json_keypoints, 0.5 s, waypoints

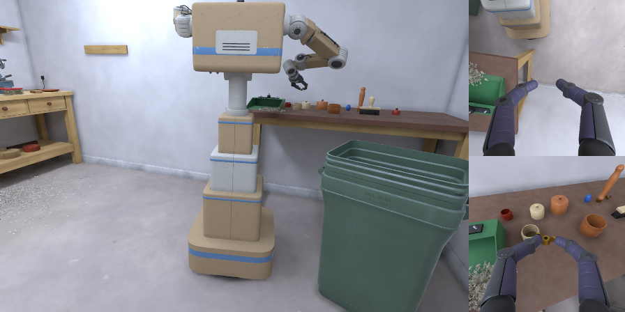R 387 -380 1019, 73 -43 -53, -50 -86 0, 18, tips 0 -16 146, 0 20 146. L 365 198 1111, 0 1 -100, 1 100 1, 30, tips 0 23 146, 0 -23 147. Base. Camera -1384 -153 1116, 94 11 -32, 12 -99 2
{"right": {"points": [299.3, -328.8, 1083.0, 396.8, -363.3, 1019.1, 377.3, -396.5, 1019.0], "thumb": [0.0, -15.5, 146.1], "index": [0.0, 19.6, 146.2]}, "left": {"points": [365.0, 196.6, 1231.2, 365.3, 222.4, 1111.4, 364.9, 172.7, 1111.0], "thumb": [0.0, 23.3, 145.7], "index": [0.0, -23.1, 146.6]}, "base": [0.0, 0.0, 0.000]}

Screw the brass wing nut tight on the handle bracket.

{"right": {"points": [299.3, -327.3, 1083.1, 393.0, -368.6, 1019.4, 381.1, -388.9, 1019.4], "thumb": [0.0, -6.9, 142.9], "index": [0.0, 10.2, 143.2]}, "left": {"points": [364.9, 198.1, 1231.0, 365.3, 223.8, 1111.2, 365.0, 174.0, 1110.8], "index": [0.0, -23.6, 146.5]}, "base": [0.7, -79.1, -0.024]}
